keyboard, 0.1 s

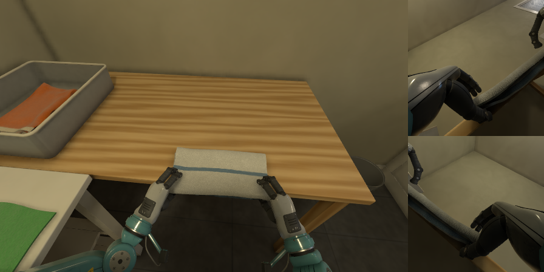R 167 473 253, -22 42 88, -11 -91 41, 46, tips 15 3 125, 21 64 126, 4 63 126. L -81 473 279, 40 42 82, -19 91 -38, 45, tips 15 -3 125, 21 -63 125, 5 -63 125. Base. Head 6 46. Camera 494, 0 72 70, 100 0 0

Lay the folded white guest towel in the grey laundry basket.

R> x5 index 0 -2 0 middle -1 -3 0 L> s1 x4 index 0 1 0 middle 0 2 0
